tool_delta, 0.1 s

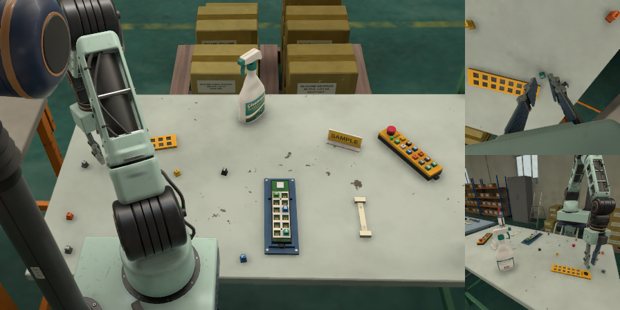R -378 1038 982, 0 100 0, -76 0 -64, 29. Base. Camera 1085, -2 73 68, 100 3 0

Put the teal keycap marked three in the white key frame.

R501501505 B500500500
